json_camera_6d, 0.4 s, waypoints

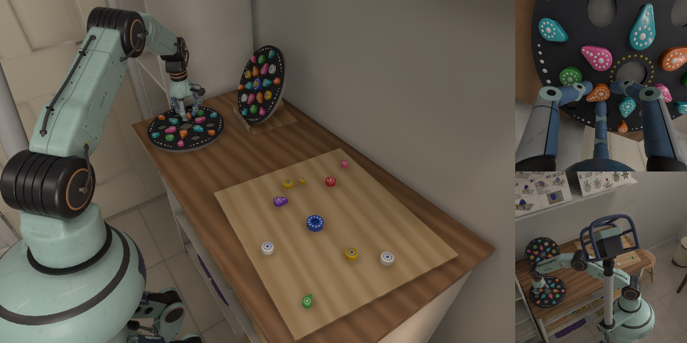R -261 -211 1311, 6 75 66, -86 38 -35, 30, tips 0 -23 145, 20 12 145, -20 11 145. Base. Camera 721, -5 -75 -66
{"arm": {"position": [-0.261, -0.211, 1.311], "rotation": [0.509, 0.548, -0.663, -0.858, 0.377, -0.348], "gripper": 0.030, "thumb": [0.000, -0.023, 0.145], "index": [0.020, 0.012, 0.145], "middle": [-0.020, 0.011, 0.145]}, "base": [0.000, 0.000, 0.000]}

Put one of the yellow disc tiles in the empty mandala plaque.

{"arm": {"position": [-0.256, -0.225, 1.290], "rotation": [0.494, 0.554, -0.670, -0.867, 0.368, -0.336], "gripper": 0.037, "thumb": [0.000, -0.027, 0.146], "index": [0.023, 0.013, 0.146], "middle": [-0.023, 0.013, 0.146]}, "base": [0.000, 0.000, 0.000]}
